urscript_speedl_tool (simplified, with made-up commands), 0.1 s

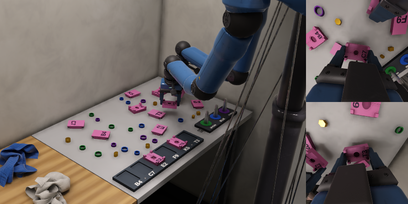R 179 903 1866, 0 100 0, 34 0 94, 68. L 128 899 1733, 3 97 24, 99 0 -10, 69. Base. Camera 966, 2 46 89, 100 -5 0

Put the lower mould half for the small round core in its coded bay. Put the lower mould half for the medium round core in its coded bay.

right: speedl(in_tool([-0.098, -0.176, -0.001, -0.01, 0.00, 1.03]), a=5)
right: rq_move(77)
left: speedl(in_tool([-0.249, -0.032, -0.069, -0.08, 0.00, 0.32]), a=5)
left: rq_move(77)
set_base([0.000, 0.000, 0.00])
